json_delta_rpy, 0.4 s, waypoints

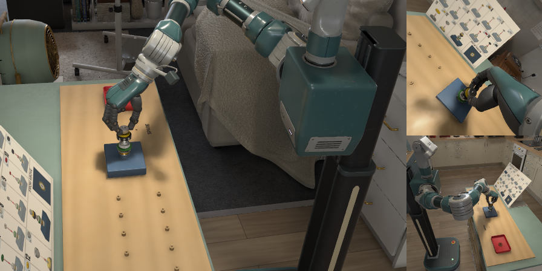R 510 -54 127, 0 0 -100, 92 38 0, 17, tips 15 31 124, 23 63 125, 6 64 125, -10 40 61, -21 40 55. Base. Camera 504 1054 894, -14 -80 -58, -99 13 7

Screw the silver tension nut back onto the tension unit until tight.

{"arm": {"position": {"x": 1.6, "y": 0.2, "z": -0.8}, "rotation": {"roll": -0.4, "pitch": 0.0, "yaw": -50.2}, "grip": 0.02, "thumb": {"thumb_x": 1.2, "thumb_y": 11.4, "thumb_z": -3.0}, "index": {"index_x": -1.0, "index_y": -3.9, "index_z": -1.0}, "middle": {"middle_x": 0.1, "middle_y": -5.7, "middle_z": -1.8}, "ring": {"ring_x": 0.1, "ring_y": 1.0, "ring_z": -3.7}, "little": {"little_x": -0.3, "little_y": 1.2, "little_z": -3.4}}, "base": {"forward": 0.1, "left": -0.2, "turn_left": 0.0}}
